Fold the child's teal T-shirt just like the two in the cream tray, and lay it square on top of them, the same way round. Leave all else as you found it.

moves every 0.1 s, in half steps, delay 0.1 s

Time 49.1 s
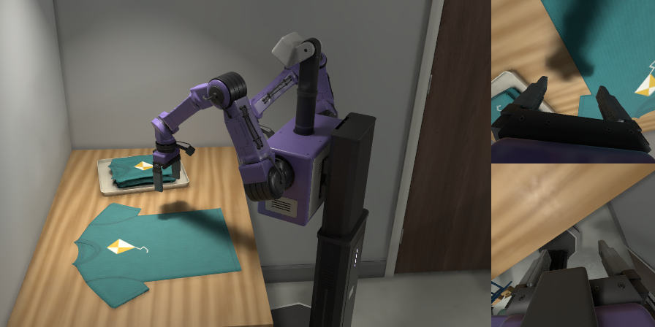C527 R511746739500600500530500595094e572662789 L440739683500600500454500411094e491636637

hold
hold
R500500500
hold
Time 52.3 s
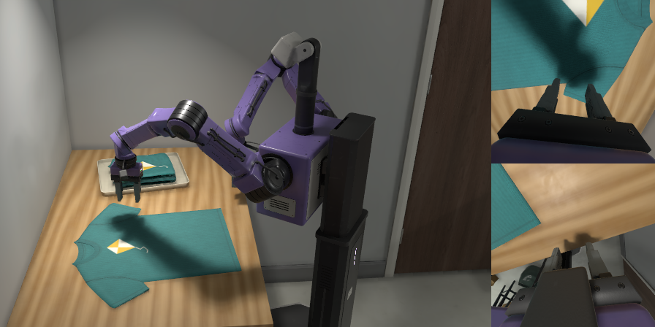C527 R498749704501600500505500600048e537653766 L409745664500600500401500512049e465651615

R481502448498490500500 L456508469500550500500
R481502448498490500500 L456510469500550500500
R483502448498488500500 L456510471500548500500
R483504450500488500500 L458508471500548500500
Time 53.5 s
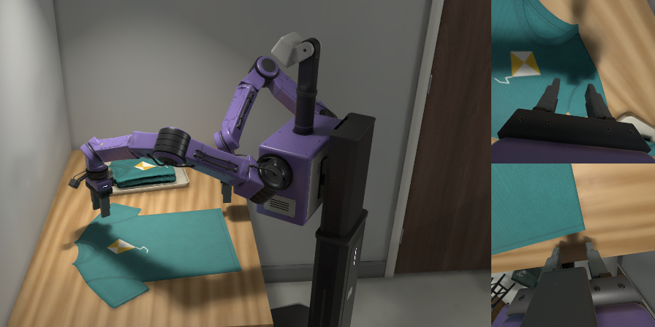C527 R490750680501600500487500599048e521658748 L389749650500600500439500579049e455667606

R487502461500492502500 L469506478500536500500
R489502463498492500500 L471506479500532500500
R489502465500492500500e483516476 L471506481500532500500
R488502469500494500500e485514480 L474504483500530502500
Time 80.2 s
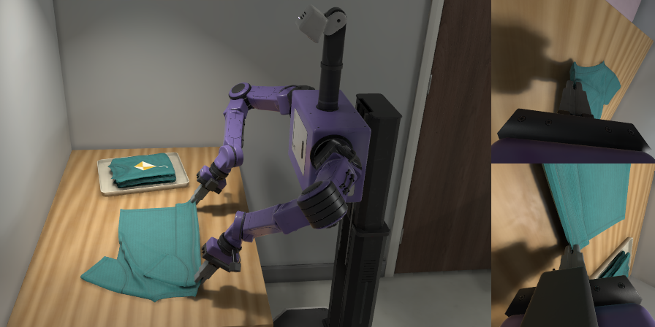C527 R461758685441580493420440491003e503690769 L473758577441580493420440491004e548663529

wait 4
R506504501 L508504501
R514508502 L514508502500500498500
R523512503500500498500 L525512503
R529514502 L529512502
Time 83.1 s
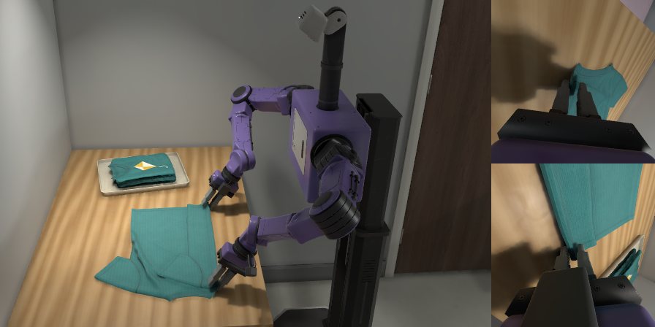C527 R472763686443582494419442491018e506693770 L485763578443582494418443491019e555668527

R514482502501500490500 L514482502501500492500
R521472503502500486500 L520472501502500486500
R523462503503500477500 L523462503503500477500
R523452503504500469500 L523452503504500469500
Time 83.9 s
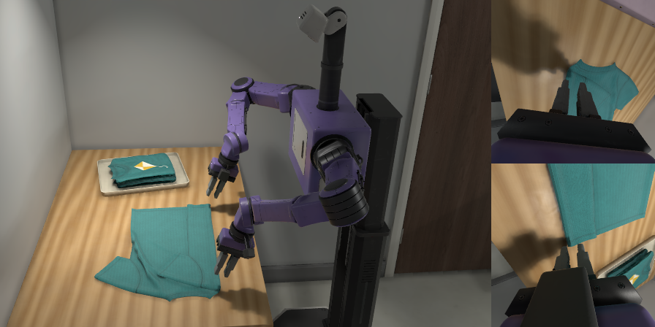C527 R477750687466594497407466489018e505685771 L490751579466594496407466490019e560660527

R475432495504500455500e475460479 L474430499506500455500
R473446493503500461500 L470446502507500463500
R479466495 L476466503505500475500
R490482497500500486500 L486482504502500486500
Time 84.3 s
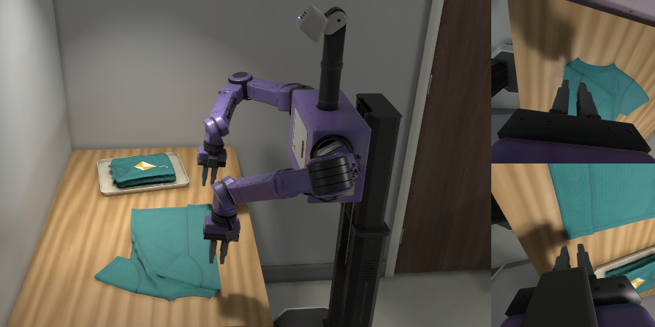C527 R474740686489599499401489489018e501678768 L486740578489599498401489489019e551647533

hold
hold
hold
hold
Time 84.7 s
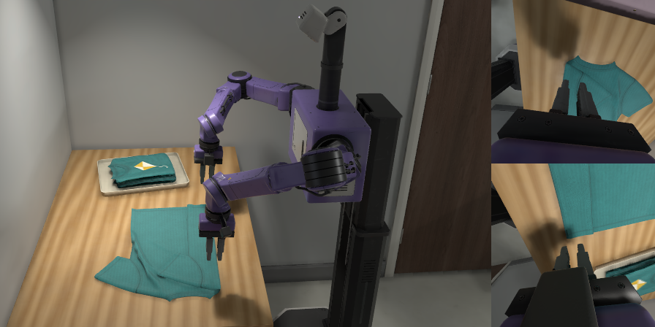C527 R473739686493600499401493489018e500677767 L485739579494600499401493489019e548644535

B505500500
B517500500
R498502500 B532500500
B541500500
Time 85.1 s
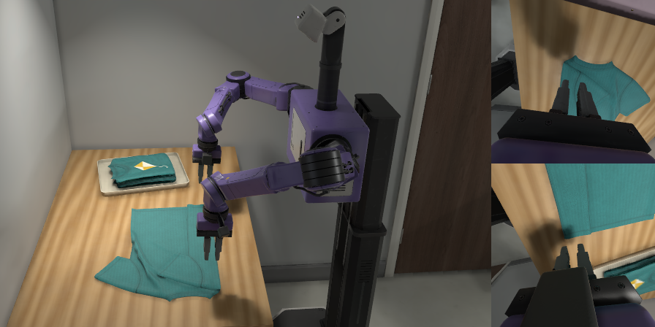C527 R470738686492600499401492489018e498677767 L482738578493600499401493489019e545644535

B540500500
B528500500
hold
hold
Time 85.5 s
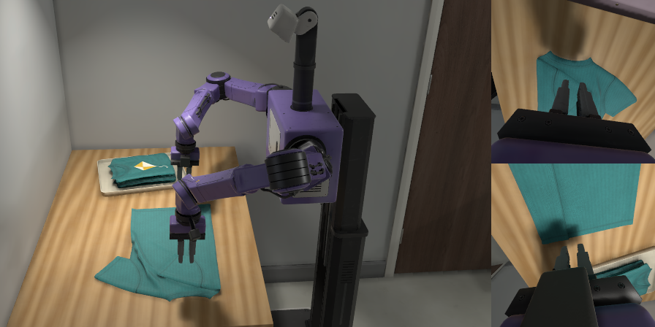C527 R453740684494600499401494489018e483677765 L465740576494600499401494489019e530644533

hold
hold
L494504499
hold
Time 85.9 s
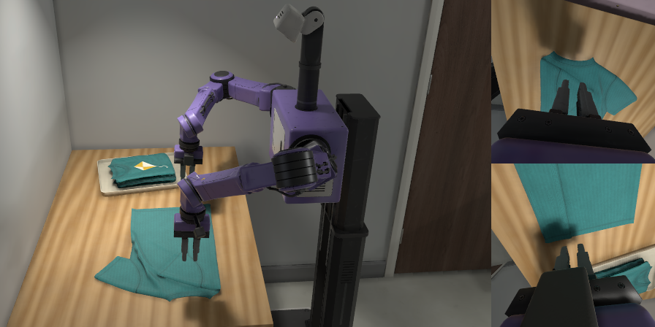C527 R456739684493600499401493489018e483677765 L468738577493600499401493489019e530644533

hold
hold
hold
hold
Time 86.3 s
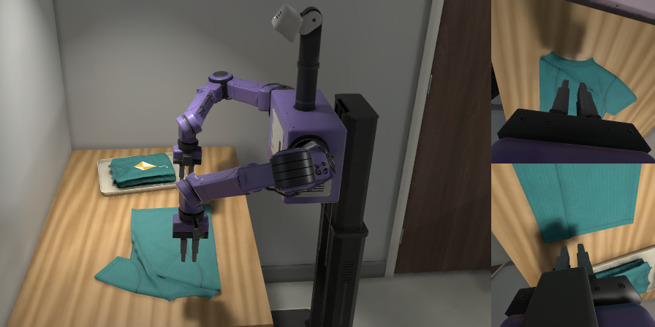C527 R455739684493600499401493489018e482677765 L468739577493600499401493489019e530644533

hold
hold
hold
R490500499500500500514 L484500504500500500515
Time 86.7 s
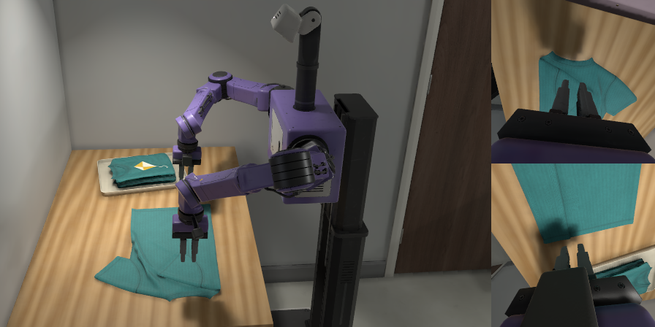C527 R455739684493600499401493489018e482677765 L467739576493600499401493489019e530644533

R477500497 L465500507
R461502495500500498500 L443502511500500498500
R453506494 L431506515
R445508493499500496500 L420508518
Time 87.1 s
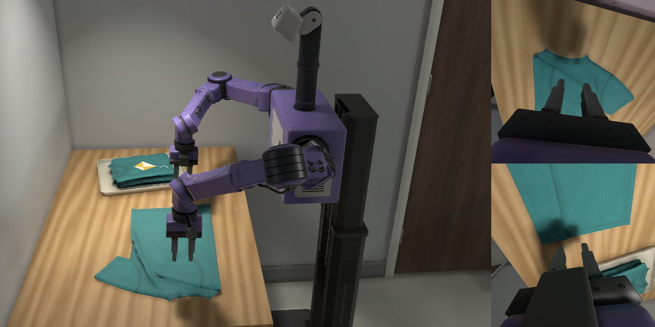C527 R451739684494600499401494489032e481677764 L462739577494600499401494489034e526643535

R440512491e480510472 L412510519502500498500
R436516490e478514469 L404514522e417516547
R432520489502500498500e477518465 L396520523502500498500e416526549
R428526489502500498500 L392526524502500498500
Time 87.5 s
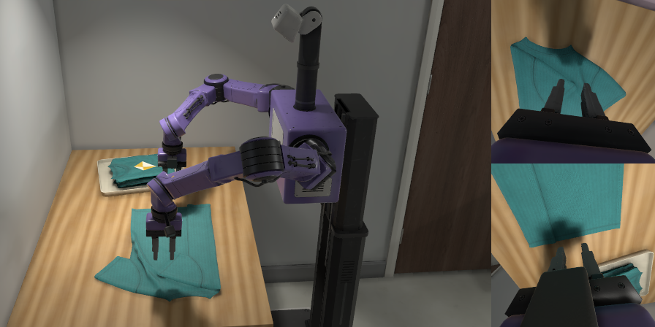C527 R442741682495600499401495489032e478678760 L448741580496600499401496488034e513643543

R426530489 L390532524
R426534489500500498500 L390536524502500498500
R428538489500500498500 L392540524
R430542491499500496500e480528452 L394542524500500498500
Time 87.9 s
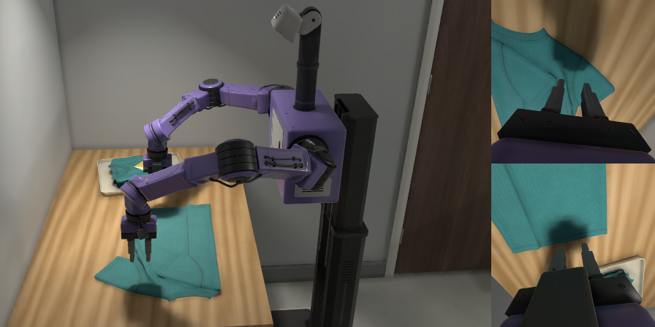C527 R430746681497600500401497489032e474681753 L430746584498600500401498488034e499649552

R434544490 L400544521
R438544490500500498500 L408544520500500498500
R444542491 L416542519
R453540492 L427540515
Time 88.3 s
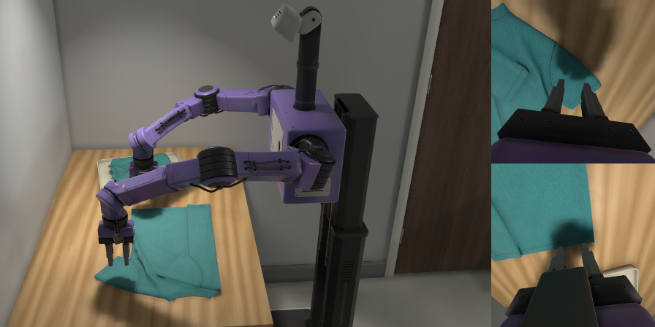C527 R419753679500600500401500489032e471685746 L414753588500600500401500488034e488659564

R459534495500500500500 L439534512
R473524497 L459524507500500500500
hold
R496504499
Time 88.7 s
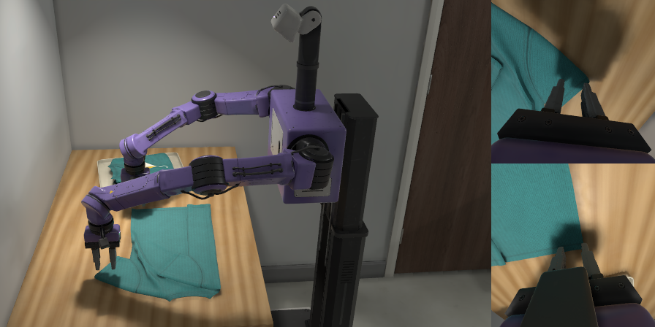C527 R413758678500600500401500489032e469687739 L405758590501600500401501488034e482671575

L498500498500500502500
R500498500500500500500
hold
R500500500
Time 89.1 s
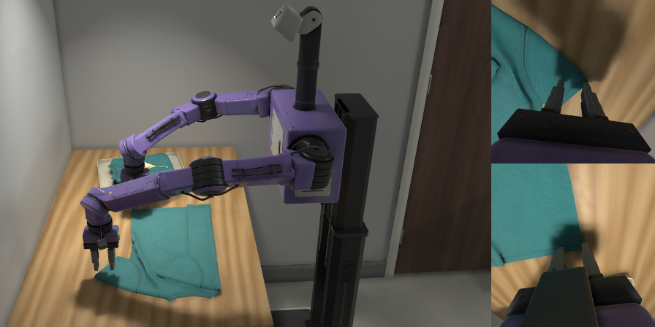C527 R413758678500600500401500489032e469688738 L405758590500600500401500489034e481673576

R500504500 L500504498
R502512502 L498512498
R502522502e502516498 L498522496
R500530502e504520498 L496528499
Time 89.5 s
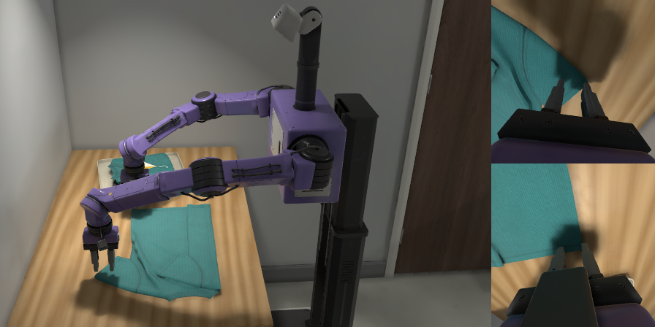C527 R413759678500600500401500489032e469688738 L404759589500600500401500489034e481673576

R500530500 L498530498
R500528500 L500528500
R500522500 L500522500
R500516500 L500516500
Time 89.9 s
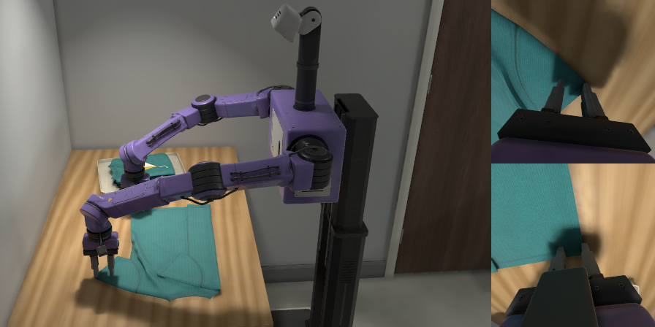C527 R413764678500600500401500489032e470691738 L404764589500600500401500489034e481677578

R500512500 L500512500
R500510500 L500508500
L500506500
hold
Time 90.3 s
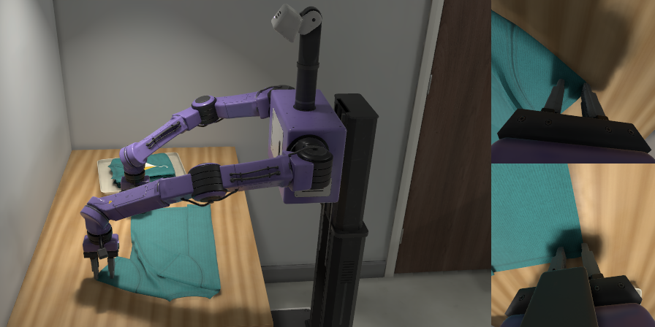C527 R413766678500600500401500489032e470691737 L404766589500600500401500489034e481678578

hold
hold
R500504500500500500497 L500504500500500500497
hold
L500504500500500500497
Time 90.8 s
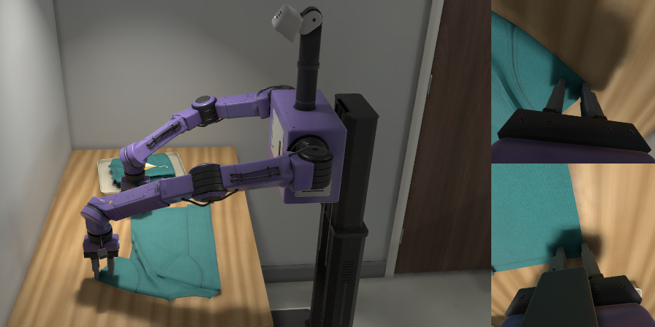C527 R413766678500600500401500489032e470691737 L404766589500600500401500489031e481679579

hold
L500504500500500498497
hold
R500504500500500500497 L500504500500500500497
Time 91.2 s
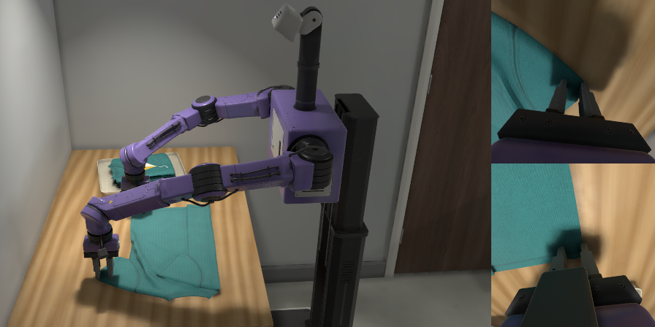C527 R413766678500600500401500489029e470691737 L404766589500600500401500489026e481679578

hold
R500504500500500500497 L500504500500500500497
hold
R500504500500500500497 L500504500500500500497
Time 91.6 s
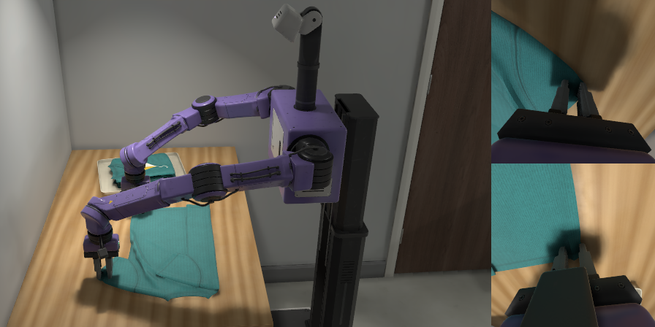C527 R413766678500600500401500489024e470691737 L404766589500600500401500489020e481678578

hold
R500504500500500500497 L500504498500500500497
hold
R500504500500500500497 L498504498500500498497
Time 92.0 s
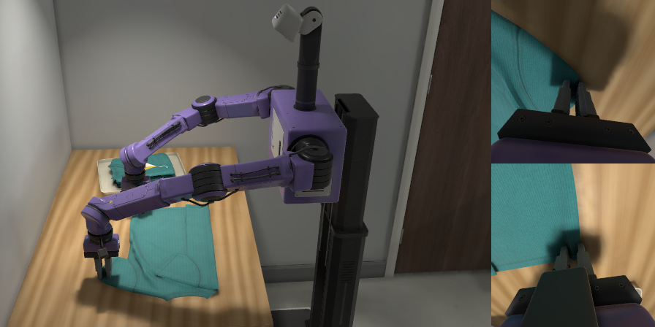C527 R413766678500600500401500489019e470691737 L404766589499600500401499489015e481678578

hold
R498504500500500500497 L500504500500500500497
hold
R498504500500500500497 L500504500500500500497
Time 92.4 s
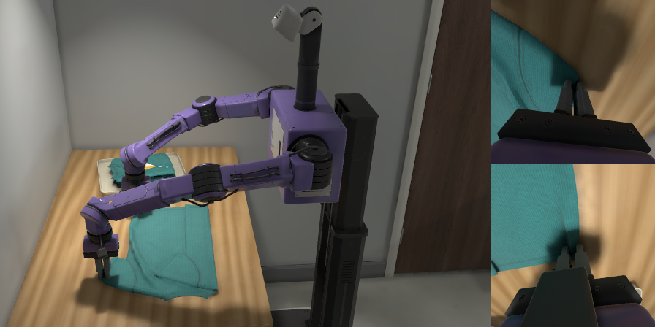C527 R413766678500600500401500489013e470691737 L404766589500600500401500489010e481679579

hold
R500504500500500500497 L500504500500500498497
hold
R500504500500500498497
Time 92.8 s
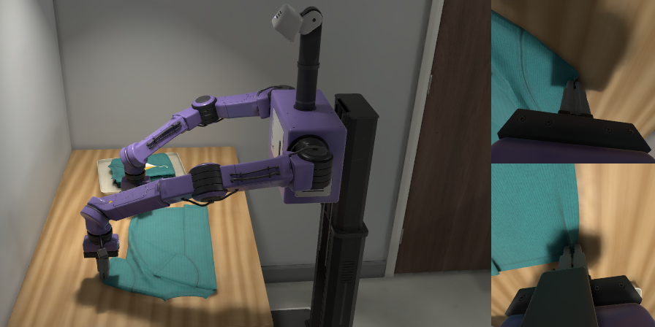C527 R413766678500600500401500489007e470691737 L404766589500600500401500489002e481679579

hold
hold
L500504500500500500507
hold
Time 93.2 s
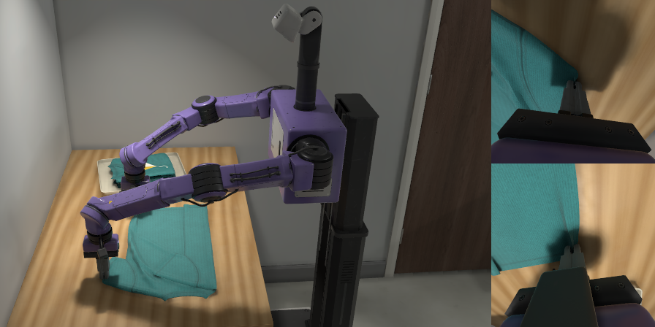C527 R413766678500600500401500489004e470691737 L404766589500600500401500489003e481679579

R500504500500500500507
hold
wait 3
R500498500500500502492 L498494498500500500492
R502492500 L496484499500500502500
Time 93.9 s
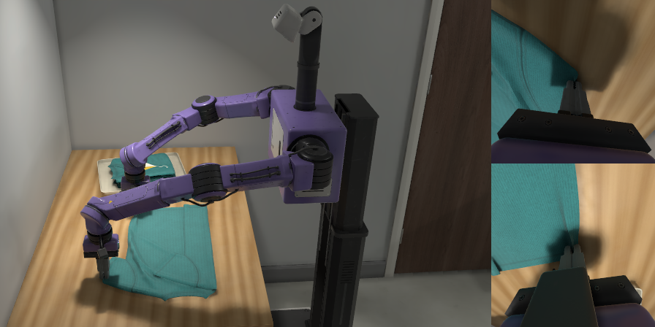C527 R413766678500600500401500489005e470691737 L404766589500600500401500489003e481679579

R504486499501500504500 L496470499499500504500
R504482499499500506500 L500458500499500506500e506462471
R506478501499500508500 L508446501499500508500
R506476501499500508500 L514438502499500508500
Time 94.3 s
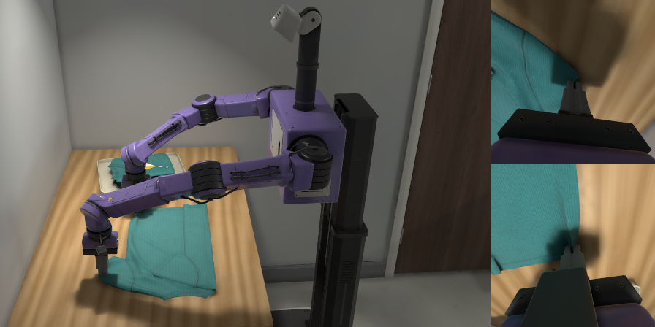C527 R413764678498600500401498489004e470690739 L403762589498600499401498489002e481675577

R508474501499500510500 L523432503499500510500
R512474502499500510500 L533430504499500510500
R516472502498500512500e510494531 L545428504500500512500
R521472503498500512500 L553428505500500512500
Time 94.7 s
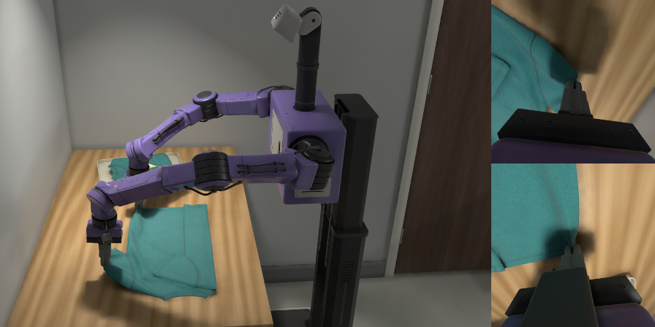C527 R415760678493600499401493489004e471688743 L406752589493600499401493489002e484664569

R525474503498500512500 L563434506500500512500
R525476503498500514500 L569440507500500512500
R529480502500500512500 L578450508498500512500e561430454
R531484502500500512500 L584456509498500512500
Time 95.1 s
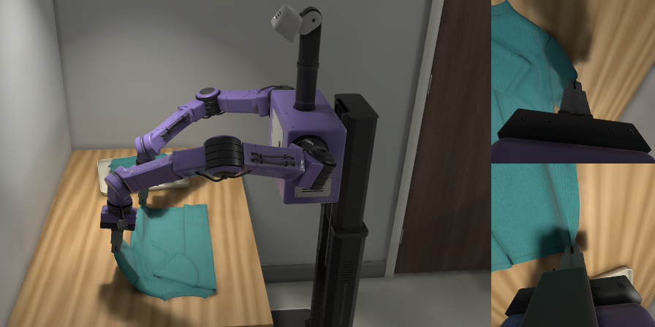C527 R418756679486599498402485489004e473687748 L415741590485599498402485489002e492649561

R533486504500500512500 L588466511498500512500
R535490504498500514500 L590474511500500512500
R533494504498500512500 L590484511500500512500
R531498504498500512500 L582492510499500510500e552464477
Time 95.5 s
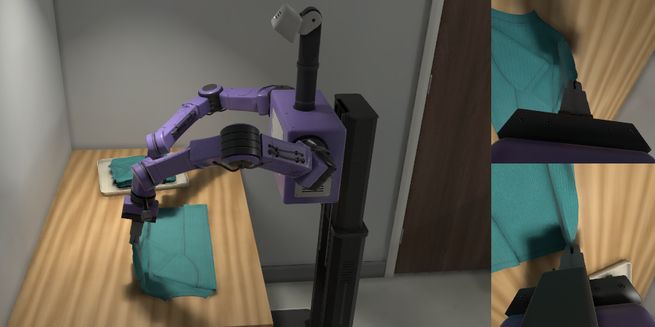C527 R423754679478598498403478489004e475685753 L429735592477597497403477489002e503639555

R522498501 L559498507
hold
hold
hold
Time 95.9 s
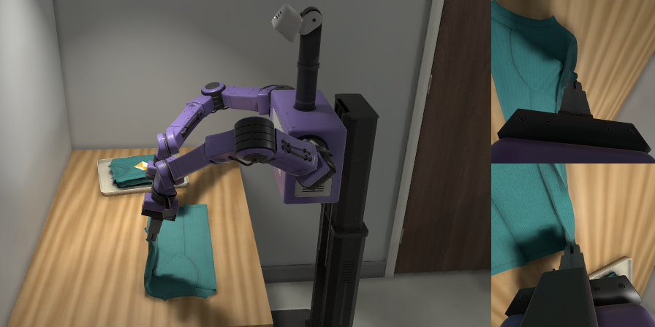C527 R427753680473596497404473489004e477685756 L440734593473596497404473489002e509634552

L500500500
hold
hold
hold
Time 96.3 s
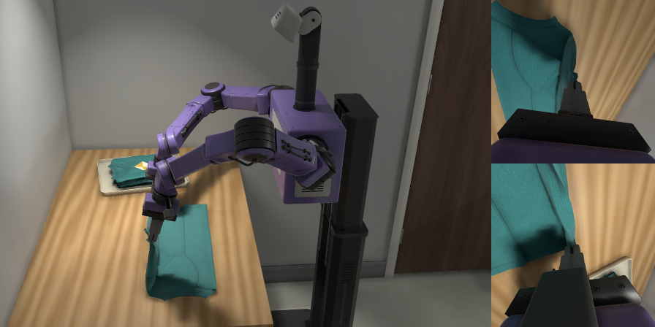C527 R427753680473596497404473489004e477685756 L440734593473596497404473489002e510634552

hold
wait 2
R510492501501500504500 L518492502499500504500
R519488504499500508500 L539486503
R527490505500500512500 L557490507499500506500
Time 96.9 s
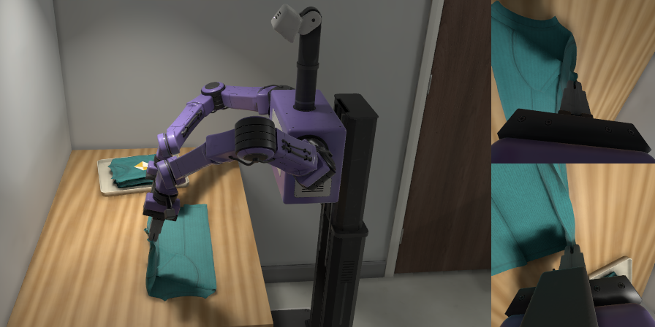C527 R428753680473596497405472489004e477685757 L441733593473596497405472489002e510634552

R531498504500500514500 L567502507499500506500e535482487
R531506502500500514500 L572520509499500508500
R527512503498500514500e516516518 L569532507499500508500
R525516503498500514500 L567542507499500508500
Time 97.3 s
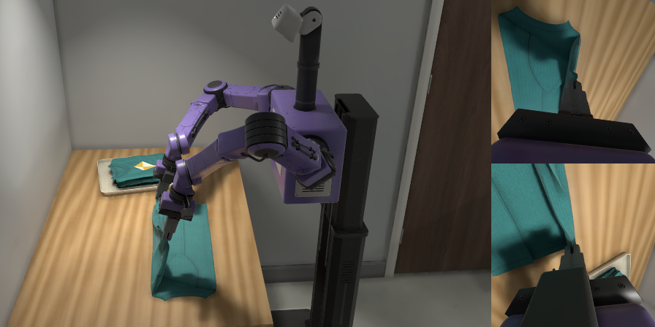C527 R432752680465594496407465489004e479685760 L451734595468595496406468489002e515631550

R525518503498500516500 L566548508499500506500
R523520503498500516500 L562554508499500508500e491516493
R520522501498500516500 L557558507499500508500e482530488
R516522502498500516500 L551562506499500508500
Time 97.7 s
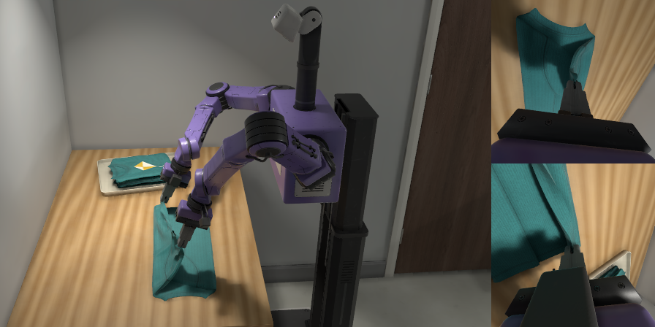C527 R436755681457590495410457490004e481687762 L462742596464593495407464490002e516630550

R512520500498500514500 L543562505501500508500
R508520501498500514500 L533562506501500508500
R508520501498500512500 L527558505501500506500
R504518499499498510500 L521554503499500506500
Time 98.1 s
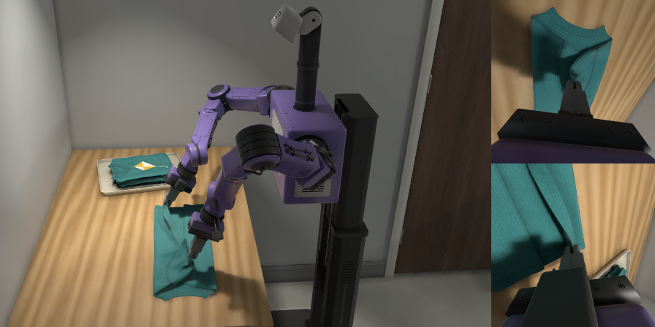C527 R438759681450587494414450490004e483690763 L468752597460592495409460489002e511638548

R504516499499500510500 L514546502
R502512500 L508530501
hold
hold
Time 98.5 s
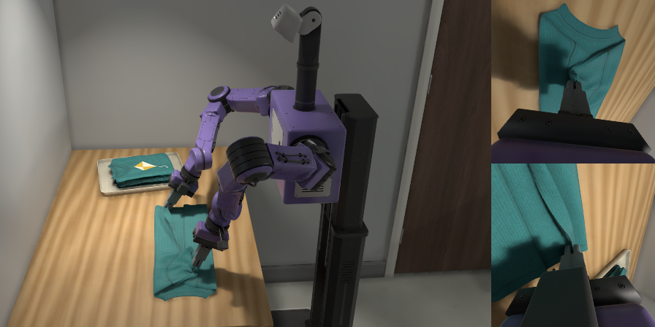C527 R439761681446584494417446491004e484692764 L471759597458591495410458490002e507645547

R500500500
L500500500
hold
hold
L500500500500502502500
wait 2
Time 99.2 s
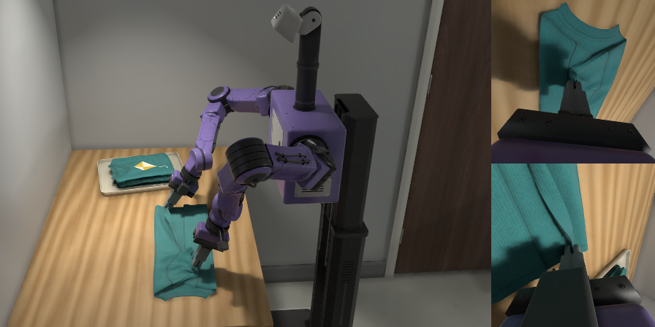C527 R439761681446584494417445491004e484692764 L471759597458591495410458490002e506646546

L500500500500500500500
hold
hold
hold
hold
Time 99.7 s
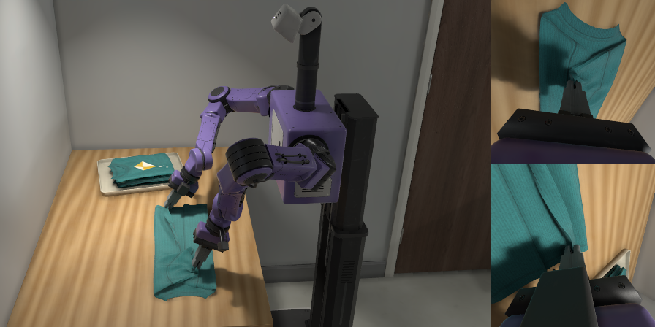C527 R439761681446584494417445491004e484692764 L471759597458591495410458490002e507646546

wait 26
R492494499499500496500 L488484498500500498500
R486488498501500492500 L473468497501500496500
R475480497500500488500 L455448494501500492500
R471480498502500484500 L443438493501500490500e522436527
R467482498502500484500 L433436493501500490500
